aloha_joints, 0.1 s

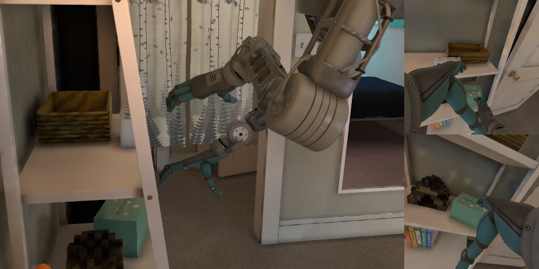R joints -36 6 0 93 17 -8 7, 299 -247 790, 23 22 -95, 96 -23 18, 96, tips 15 -36 107, 21 130 107, 4 131 108, -13 131 105. L joints 28 14 -90 116 -17 -71 114, 278 -187 1062, 2 -64 -77, -100 -2 -2, 96, tips 15 36 106, 21 -130 107, 4 -130 109, -13 -131 104. Torso joints 654. Base. Camera 461 968 1341, -15 -94 -30, -99 15 2
[0.483, 0.248, -1.573, 2.028, -0.291, -1.246, 1.988, 1.00, 0.015, 0.036, 0.106, 0.021, -0.130, 0.107, 0.004, -0.130, 0.109, -0.013, -0.131, 0.104, -0.634, 0.101, -0.005, 1.629, 0.304, -0.134, 0.124, 1.00, 0.015, -0.036, 0.107, 0.021, 0.130, 0.107, 0.004, 0.131, 0.108, -0.013, 0.131, 0.105, 0.654, 0.000, 0.000, 0.000]

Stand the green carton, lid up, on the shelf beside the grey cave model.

done
